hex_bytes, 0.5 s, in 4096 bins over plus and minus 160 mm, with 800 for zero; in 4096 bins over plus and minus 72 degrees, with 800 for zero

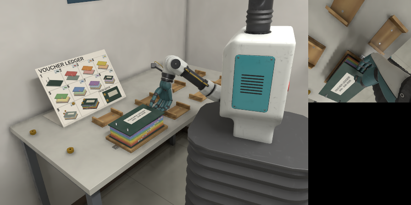R -20 562 1059, -58 48 -66, 32 88 36, 17, tips 15 30 125, 22 62 125, 4 62 125, -13 64 121, -27 66 109. Base. Camera 651, -1 45 89, 100 2 0

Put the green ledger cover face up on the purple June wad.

80387F742800800800D4A8008008007F47FE80D8008008008008008008057F17FC800800800
